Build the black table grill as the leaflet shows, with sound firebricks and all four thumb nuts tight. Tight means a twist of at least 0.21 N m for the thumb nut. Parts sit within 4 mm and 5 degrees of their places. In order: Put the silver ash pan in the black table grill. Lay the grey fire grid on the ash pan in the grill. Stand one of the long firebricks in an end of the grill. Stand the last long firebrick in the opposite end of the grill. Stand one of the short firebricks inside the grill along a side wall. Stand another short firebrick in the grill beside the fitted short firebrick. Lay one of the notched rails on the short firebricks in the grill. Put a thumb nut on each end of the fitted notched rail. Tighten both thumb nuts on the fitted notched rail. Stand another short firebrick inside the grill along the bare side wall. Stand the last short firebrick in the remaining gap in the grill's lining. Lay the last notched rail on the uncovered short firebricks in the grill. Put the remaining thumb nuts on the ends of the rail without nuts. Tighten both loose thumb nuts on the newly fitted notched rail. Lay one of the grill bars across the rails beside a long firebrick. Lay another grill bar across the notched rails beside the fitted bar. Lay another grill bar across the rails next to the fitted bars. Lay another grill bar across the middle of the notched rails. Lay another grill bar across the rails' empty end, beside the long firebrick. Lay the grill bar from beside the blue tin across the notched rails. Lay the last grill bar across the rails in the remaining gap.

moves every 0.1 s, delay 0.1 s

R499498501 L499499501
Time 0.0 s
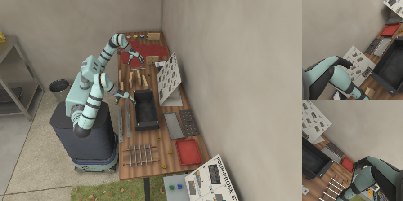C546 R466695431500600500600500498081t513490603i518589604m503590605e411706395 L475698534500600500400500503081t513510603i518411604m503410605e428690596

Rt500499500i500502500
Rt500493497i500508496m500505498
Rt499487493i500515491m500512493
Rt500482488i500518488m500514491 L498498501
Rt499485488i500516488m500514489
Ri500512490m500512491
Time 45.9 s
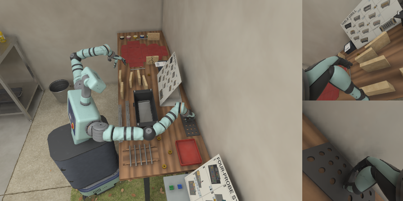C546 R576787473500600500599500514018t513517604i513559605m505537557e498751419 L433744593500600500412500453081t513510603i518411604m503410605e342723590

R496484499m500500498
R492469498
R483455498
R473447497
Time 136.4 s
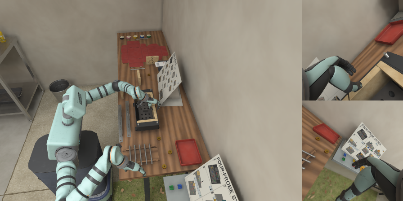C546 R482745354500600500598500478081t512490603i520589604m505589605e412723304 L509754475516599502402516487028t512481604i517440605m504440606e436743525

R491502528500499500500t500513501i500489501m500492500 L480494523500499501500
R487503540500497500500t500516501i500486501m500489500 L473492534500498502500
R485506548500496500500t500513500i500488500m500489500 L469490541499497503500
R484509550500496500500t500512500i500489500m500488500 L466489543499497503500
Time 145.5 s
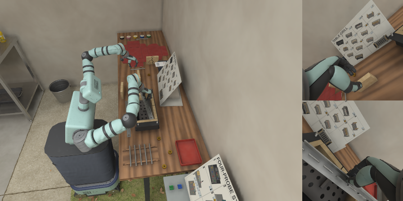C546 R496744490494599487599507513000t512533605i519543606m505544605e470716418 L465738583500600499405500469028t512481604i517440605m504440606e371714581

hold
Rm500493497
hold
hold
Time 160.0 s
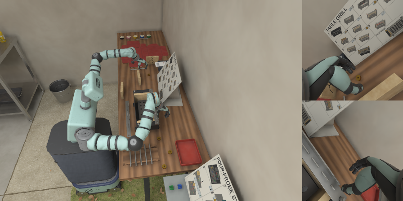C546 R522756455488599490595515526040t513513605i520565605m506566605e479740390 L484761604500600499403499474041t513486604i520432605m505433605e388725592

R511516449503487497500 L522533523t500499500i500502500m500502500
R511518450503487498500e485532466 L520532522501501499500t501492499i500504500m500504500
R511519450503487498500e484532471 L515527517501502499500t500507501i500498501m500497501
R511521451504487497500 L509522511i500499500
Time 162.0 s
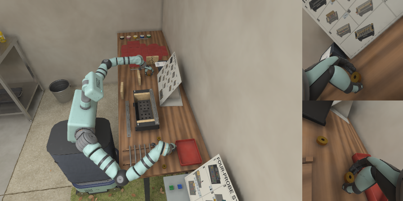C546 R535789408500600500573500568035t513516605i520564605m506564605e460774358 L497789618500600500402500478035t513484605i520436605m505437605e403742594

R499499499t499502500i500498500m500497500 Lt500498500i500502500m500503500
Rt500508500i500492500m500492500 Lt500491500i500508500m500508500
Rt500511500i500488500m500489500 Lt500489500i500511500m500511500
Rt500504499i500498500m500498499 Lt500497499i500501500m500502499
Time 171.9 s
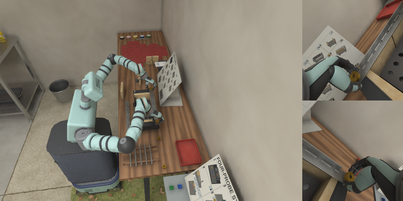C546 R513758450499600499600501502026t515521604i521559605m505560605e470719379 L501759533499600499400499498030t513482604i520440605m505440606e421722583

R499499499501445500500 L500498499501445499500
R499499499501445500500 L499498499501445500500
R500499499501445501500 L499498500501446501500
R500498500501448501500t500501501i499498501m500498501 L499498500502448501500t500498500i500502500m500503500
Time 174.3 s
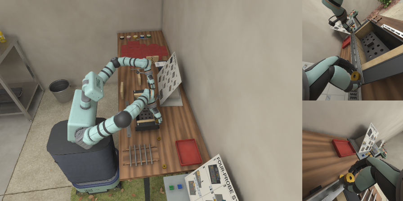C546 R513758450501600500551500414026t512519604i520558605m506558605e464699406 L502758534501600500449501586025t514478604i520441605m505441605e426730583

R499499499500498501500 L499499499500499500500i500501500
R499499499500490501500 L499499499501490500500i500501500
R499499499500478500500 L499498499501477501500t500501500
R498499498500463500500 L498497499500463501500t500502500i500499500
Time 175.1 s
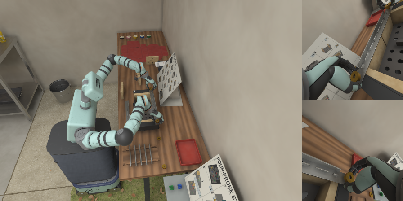C546 R513758450500600500598500482028t512518604i520559605m506559605e467709385 L501758534499600500402499519029t513481604i520440605m505440605e420723584

R500499499500445500500m500501500 L500498499501445500500
R500499499501446500500 L500498499501445500500
R499499499501446501500 L499498499501445500500
R500499499501445501500i500501500 L499498499502446500500e527469456
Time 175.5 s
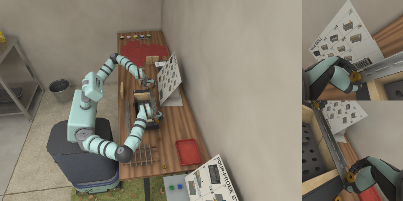C546 R513758450500600499580501560029t512518604i520560605m506560605e467724369 L502759533500600498420499440029t513481604i520440605m505440605e428715576

R500499499501447500500t501503500i500499500m500498500 L499498500502448500500t500498501i500501501m500503500
R499499500502460500500t501505500i500496500m500496500 L499497500502460500500t500496501i500504501m500505500
R498499501501477501500 L498497500501477501500t500496500i500504500
R498498501500499501500t500501500i500501500m500501500 L498498500500499501500t500496499i500502499m500502499
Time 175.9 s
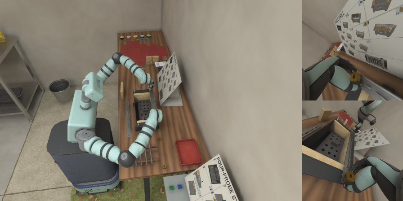C546 R513758449500600500525500597025t513521604i520559605m506558605e470734368 L502758533500600500475500403025t513479605i520442606m505442606e437703559

R498498501500519500500t500504499i500499500m500499500 L498498500500518500500t501492498i500503499m500504498
R497498500500535500500t501510497i499496499m500497499 L497498500500535500500t501487496i499505498m500507497
R498498500500547500500t501516495i499492498m499493498 L498499500500547500500t501485496i499507499m500508498
R499498501500552499500t502514496i499492498 L498499501500552500500t499486496i499507498m499509497
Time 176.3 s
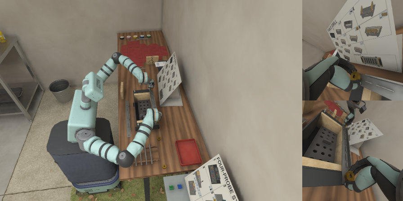C546 R513759449499600500557501582021t512525604i520559605m506557605e468731366 L502758533500600500443500418020t514476604i520444605m506443605e435706564

R499498501500552499500m500494498 L498498501500553500500
R499497501500552500500 L499498501499553500500i499507498
R500497501500553500500 L499498501499553500500t499488496
R500498501499553499500t503514496 L499498501499553500500
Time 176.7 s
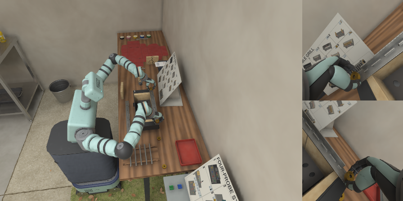C546 R513759449499600501599501517019t512524604i520557605m506555604e467720372 L502758533499600500401499483019t514476604i520444605m505444605e425718579

R500497500499553499500 L499498501499553500500t498489497i499505499m501507498
R500497500499553499500 L500498501499552499500
R501497500499551499500t503511497i499496499m500497499 L500498500499551499500t498492498i500504499m500505498
R501497499499543499500t501504499i500499500m500499500 L500498500499543500500t500497499i500502499m499502499
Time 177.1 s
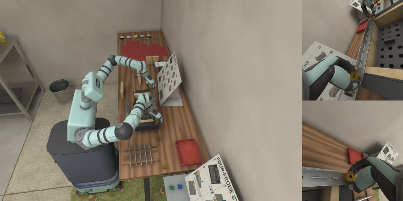C546 R513759450499600501581501441019t511524604i520556605m506555604e467705391 L501758534500600501419499559020t514476604i520444605m506443605e421726585

R501497499499530500500t501500500i500501500m500501500 L500498499499531500500t500501500i500499500m499500500
R501497499499507500500t501499500i500502500 L500498499499508500500t500501500m500499500
R500497499499484500500t502499500i500503500m500502500 L500498499500484500500t499502500i500498500m500498500
R498498498500464500500t502499500m500502500 L499498498501464500500t499502500i500498500m500497500e487487503
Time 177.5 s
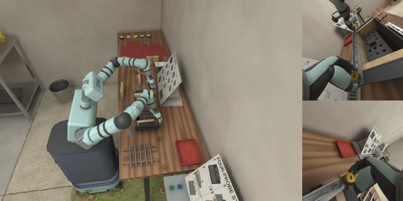C546 R513758450500600500561500421024t509521604i520557605m506556604e464700404 L502759534500600500439500579023t515478604i520442605m505442605e425730584

R498499498500451500500i500501500m500502500 L498498498500452500500i500498500
R499499498500447500500m500502500 L498498498500447500500
R499499499500446501500i500499500m500501500 L499498498500445500500t500502500
R500499499501445501500 L500498499500445499500t499502500
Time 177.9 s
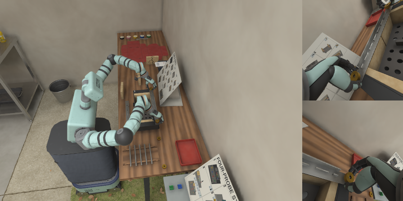C546 R513758450500600499598500481027t511520604i520559605m506559604e467709385 L501758534499600500402499519027t514479604i520440605m505440605e420723584

R500499498501445500500t501499500i500500501 L500498499501445499500t499502500m501500500
R499499498501445500500i500501500m500501500 L499498499501446500500
R499499499501445500500 L499498499501446500500t499501500
R500499499501445500500t501499500i500501500m500501501 L499498499501445501500e528468455
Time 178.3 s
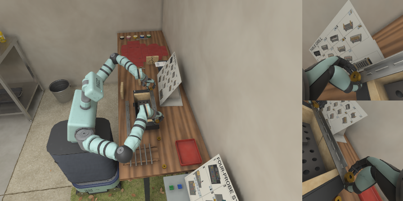C546 R513758449500600499580501560027t512519604i520559605m506559604e467724368 L502759534500600499420499440029t513481604i520440605m505440605e428715576

R500499499501447501500t501502501i500498501m500499501 L499498499501448501500t499498500i500502500m500503500
R499499500501460501500t501504500i500497500m500496500 L499497500502460500500t500498500i500501500m500501500
R498499501501475500500t501502500i500499500m500499500 L499498500502475500500t500493499i500503500m500504499
R498498501501488500500t501506498i500498499m500498499 L498498500501488501500t500497500i500503500m500503500
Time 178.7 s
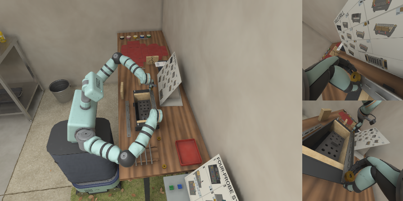C546 R513758449500600500525500597025t513521605i520559606m506558605e469734368 L502758533501600500475500403026t513480604i520441605m505441605e437703559

R498498501500496500500t501511497i499495498m500496498 Lt500496499i500502500m500503499
Rt501511497 Lt501491498i499503499m500504499
Rt501511497i499493498m499494498 L498499500500500500500t501488497i499505499m500506498
Rt501511497i500494499 Lt500491498i499503499m500504498
Lt500490498i500504499m499506498
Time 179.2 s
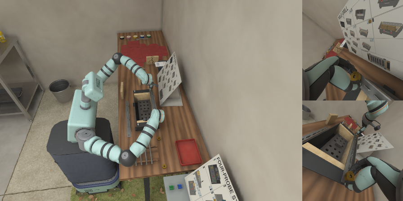C546 R513759449500600500518500598021t513524604i520558605m505557604e470735369 L502758533500600500482500402021t513477604i520444605m506443605e439701555

Rt502512497i499493499m500495499 L498498501i500505499
Rt502513497
R498498501m500494499
Rt502514496i499492498m500494498 Lt500488497i499505499m500506498
R498498501t502515496m500493498 Lt500486496i499506499m500507498
hold
Li499506498
R498498501500506500500 L498498501500506500500t500488497i499505499m500506498
R498498501500516500500t502513496i499493498m500495498 L498499500500516500500t499490497i499504499m500505498
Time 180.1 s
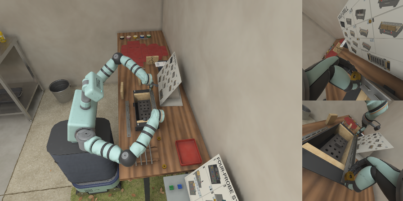C546 R513758449500600500519500598020t512524604i520557605m505556605e470735369 L502758533500600500481500402020t513477604i520445605m505444605e438701555

R498498501500529500500t502512497i499494499 L498499500499529500500
R498498501500542500500t502511497m500496499 L498499501499542500500t499491498
R498498501500550500500i500495499 L498499501499550500500t499492498
R499498501500552499500 L498499501499552500500t499491498
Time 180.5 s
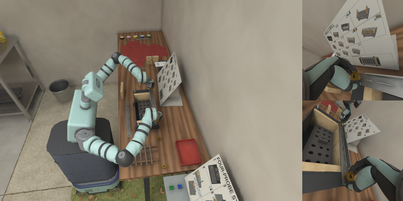C546 R513758449499600500565501576020t512524604i520557605m505556605e467730366 L502758533499600500435500424021t513477604i520444605m505444605e434707566

R499498501500552499500t503510498 L499499501499553499500
R499498501500553499500t503509498i499496499m500497499 L499499501500553499500
R499498501499553500500t503508498 L499499501500553500500
R500498501499553500500i499497499m500498499 L499499500499553500500
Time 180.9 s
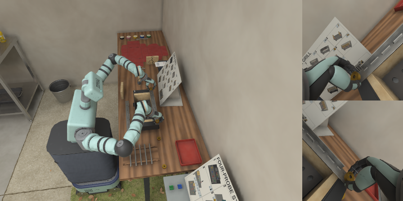C546 R513758449499600501599501517021t512523604i520557605m505556605e467717374 L502758533499600501401500483021t513477604i520444605m505444605e424719581

R500498501499553499500t503508498 L499499501499553500500
R500497500499552499500 L500498501499552500500
R500497500499547499500t502504499i500499500m500499500 L500498500498547500500t500496499i500502499m500503499
R500497500499539499500t500500501i500500501m500499500 L500498499498538500500t499500500i500501500m500501500
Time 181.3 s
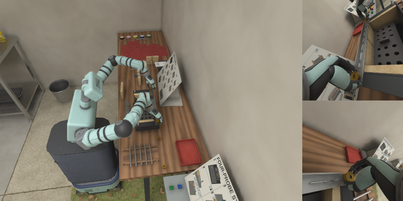C546 R513759450499600501575501434021t512522604i520556605m505556605e466704394 L501758534500600501425499566021t513477604i520444605m505443605e422726585

Rt500499500i500501500m500501500 L500498499499520500500t500501500i500499500m500499500
R499498499499495500500t501499500i500502500m500501500 L499498499500496500500t499502500i500499500m500498500
R498498498499473500500t501498499i500503499m500502499 L499498498501473500500t499502500i500498500m500497500
R498498498500457500500t500498500i500503500m500502500 L498498498500456500500t499502500i499498500m500497500
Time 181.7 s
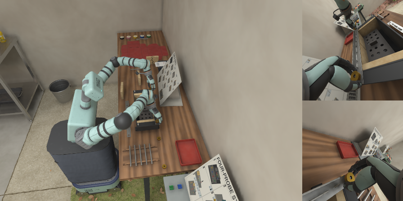C546 R513758450500600500565500424025t512520605i520558605m505558605e464700403 L502759534499600500435499576025t513479604i520442605m505442605e425729584

R499499498500448501500t500498500i500501500m500502500 L498498498500448500500t500502500i499498500
R499499499500446501500 L499498498500446500500m500499500
R500499499501446500500t500499500 L500498499500446499500
R500499498501445500500m500501500 L500499499501446499500t500501500i501500500e519478480
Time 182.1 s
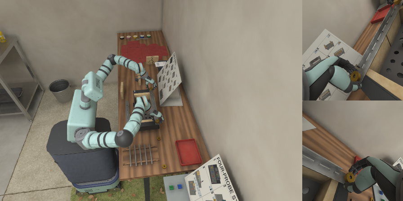C546 R513758450499600499600501492029t512518605i520560605m505560605e467710383 L501759534499600500400499508029t513481604i519440605m505439605e421723584

R499499498501445500500i500501500 L500498498501445500500
R499499498501445501500t501500500 L499497498501445500500
R500499499501446501500 L499498499501446500500
R500499500501446501500 L499498500501445501500
